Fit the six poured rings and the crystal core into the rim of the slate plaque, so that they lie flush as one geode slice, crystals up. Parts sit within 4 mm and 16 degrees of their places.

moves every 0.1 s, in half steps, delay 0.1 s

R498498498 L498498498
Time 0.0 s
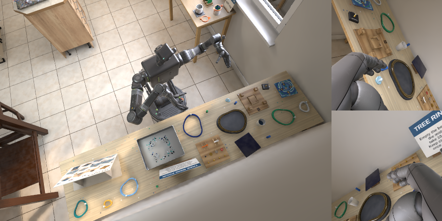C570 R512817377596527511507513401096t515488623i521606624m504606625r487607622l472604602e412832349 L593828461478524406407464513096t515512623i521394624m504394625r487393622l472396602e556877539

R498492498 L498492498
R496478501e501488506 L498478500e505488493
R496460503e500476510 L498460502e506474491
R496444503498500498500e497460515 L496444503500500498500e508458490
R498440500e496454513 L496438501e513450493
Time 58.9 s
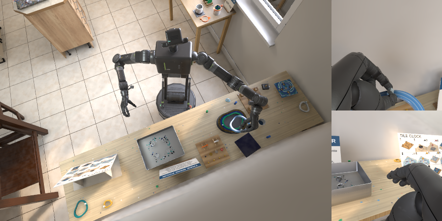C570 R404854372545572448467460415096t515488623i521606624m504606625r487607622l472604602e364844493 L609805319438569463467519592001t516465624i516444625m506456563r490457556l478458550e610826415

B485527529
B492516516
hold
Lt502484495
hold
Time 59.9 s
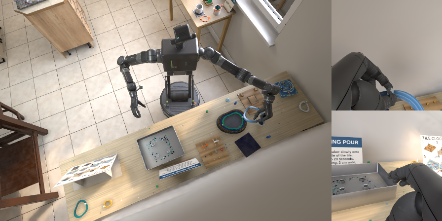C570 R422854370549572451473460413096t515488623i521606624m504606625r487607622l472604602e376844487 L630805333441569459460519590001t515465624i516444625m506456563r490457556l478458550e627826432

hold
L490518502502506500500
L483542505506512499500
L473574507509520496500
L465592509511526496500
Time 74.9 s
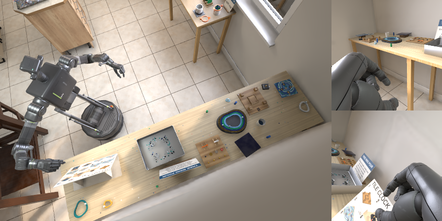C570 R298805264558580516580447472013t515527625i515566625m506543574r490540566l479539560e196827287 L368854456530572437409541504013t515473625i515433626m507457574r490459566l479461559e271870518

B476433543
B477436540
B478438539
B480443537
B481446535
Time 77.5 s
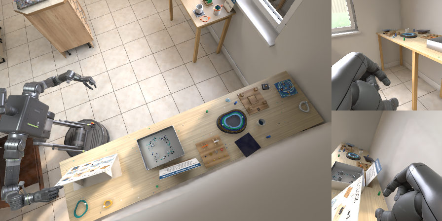C570 R302805226550580534585447499013t515527625i515566625m506543574r490540566l479539560e198828216 L308854430548572450412541475013t515473625i515433626m507457574r490459566l479461559e197869459

Re522524506
Re526526507
R503510495498500502500e526528509
R503526485497498507500e520524508
R504554469498496511500
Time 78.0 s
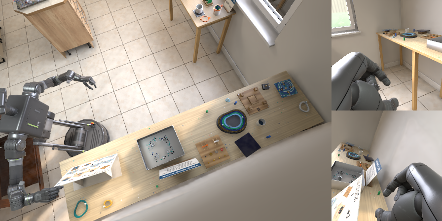C570 R303806225550580533585447499013t515527625i515566625m506543574r490540566l479539560e204834218 L308854430548572450412541475013t515473625i515433626m507457574r490459566l479461559e197870459

R505578452495494517500
R505596442494492522500
R504600440494492522500
R504602440494492522500
R504604440494492522500
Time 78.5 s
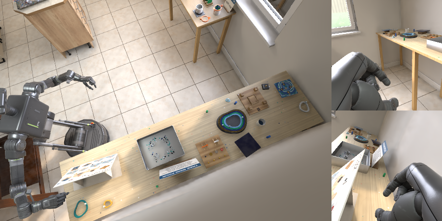C570 R303826213536587533592460506013t515527625i515566625m506543574r490540566l479539560e205837219 L308854430548572450412541475013t515473625i515433626m507457574r490459566l479461559e197870459

R505600442494492522500
R505600442494492522500
R504600440492492522500
R504602440492492522500
R504602440492492522500
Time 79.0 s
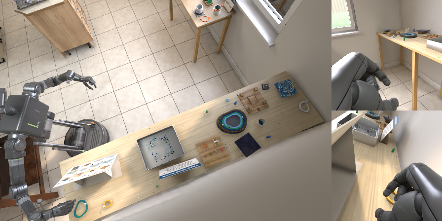C570 R303852199517594530596478514013t515527625i515566625m506543574r490540566l479539560e209833218 L308854430548572450412541475013t515473625i515433626m507457574r490459566l479461559e197870459

R505602444494494520500
R505602452493494518500
R506596466494496513500
R504576481496496509500
R500554492
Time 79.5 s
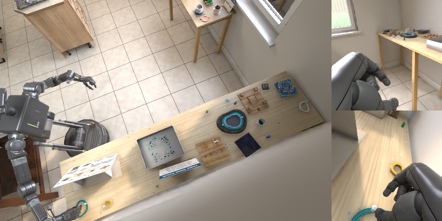C570 R303876187502596527598492520013t515527625i515566625m506543574r490540566l479539560e224833220 L308854430548572450412541475013t515473625i515433626m507457574r490459566l479461559e197870459

R500530498
hold
hold
hold
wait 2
R501496504
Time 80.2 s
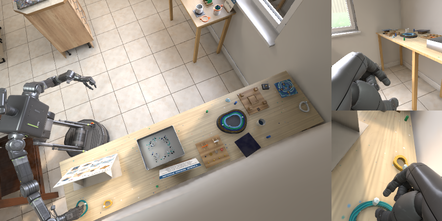C570 R303881186501596526598493521013t515527625i515566625m506543574r490540566l479539560e228835222 L308854430548572450412541475013t515473625i515433626m507457574r490459566l479461559e197870459

hold
hold
R500496502
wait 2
R512516508
R523532512
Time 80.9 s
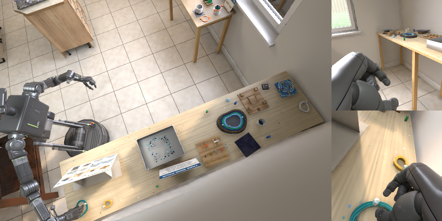C570 R303881186501596526598493521013t515527625i515566625m506543574r490540566l479539560e227835222 L308854430548572450412541475013t515473625i515433626m507457574r490459566l479461559e197870459

R523544514
R516540509500502502500
R506534509
R502526508500500500500
R499514504
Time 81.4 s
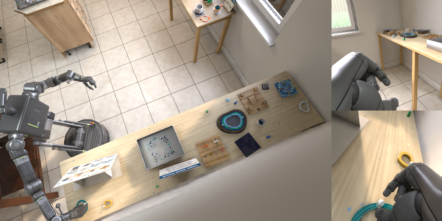C570 R306890189501596527598494520013t515527625i515566625m506543574r490540566l479539560e232837224 L308854430548572450412541475013t515473625i515433626m507457574r490459566l479461559e197870459

R500504502
hold
hold
Rt500506500i500496500
hold
Rt500506500i500496500
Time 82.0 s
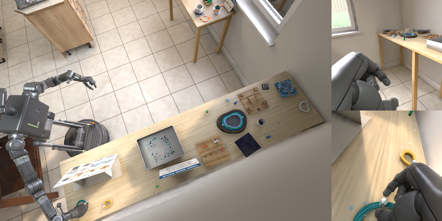C570 R306892189501596527598493520012t515528625i515566625m506543574r490540566l479539560e233838225 L308854430548572450412541475013t515473625i515433626m507457574r490459566l479461559e197870459

Rt500506500i501495500
Rt500505500
Rt500505500i501495500
Rt500501499i500497500
Rt500506498i500495498r500500499l500500499
